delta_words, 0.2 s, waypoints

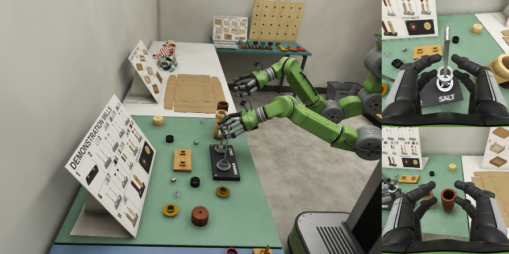R 230 465 1106, -89 44 -9, -10 0 99, 35, tips 18 -26 147, 18 25 146, -18 26 147, -18 -26 147. L 153 547 883, -85 52 14, 16 0 99, 18, tips 18 18 145, 18 -16 145, -18 -23 146, -18 24 146. Base. Camera 1480, 2 52 85, 100 -5 0

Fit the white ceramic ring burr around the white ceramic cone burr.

R right 0 open 1t500500500i500500500m500500500r500500500 L down 36 tipaway 0i500499500m500509498r500493499 B500500500
